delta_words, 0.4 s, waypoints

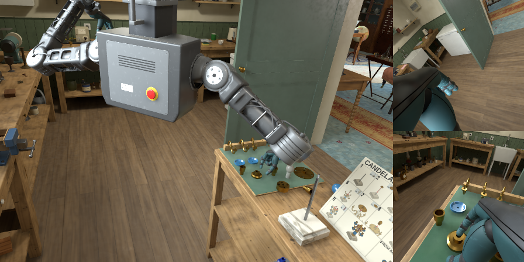R 375 782 1158, -39 91 -14, -35 -1 94, 24, tips 15 20 124, 15 74 126, 6 44 74, -10 40 66. L -450 290 1551, 0 100 0, -44 0 -90, 96, tips 15 12 123, 21 -106 124, 4 -106 125, -13 -107 122. Base. Camera 861, 3 46 89, 100 -6 0

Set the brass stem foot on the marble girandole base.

R right 19 up 3 away 49 tipnear 1 close 1t500500500i500499500m500500500r500500500 L right 0 B500500500
